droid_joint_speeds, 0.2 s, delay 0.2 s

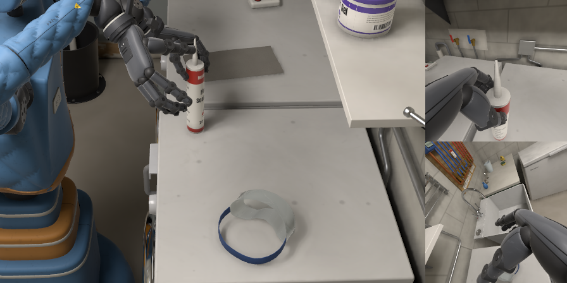R joints 3 127 47 118 88 -96 172, 474 -374 456, 88 7 -48, -13 -92 -36, 96, tips 17 -13 122, 29 106 124, 6 107 125, -18 107 121. L joints 107 22 -87 125 53 -99 145, 495 9 191, 32 -45 -84, -82 -57 0, 37, tips 16 -21 123, 26 -75 125, 6 -74 125, -15 -70 121. Torso joints 296. Camera 471 -1382 1194, 4 74 -67, 100 -4 1

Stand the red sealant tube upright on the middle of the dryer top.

[0.00, 0.00, 0.00, 0.00, 0.00, 0.00, 0.00, 0.00, 0.000, 0.000, 0.000, 0.000, 0.000, 0.000, 0.000, 0.000, 0.000, 0.000, 0.000, 0.000, 0.00, 0.00, 0.00, 0.00, 0.00, 0.00, 0.00, 0.76, 0.000, 0.000, 0.000, 0.000, 0.000, 0.000, 0.000, 0.000, 0.000, 0.000, 0.000, 0.000, 0.000]
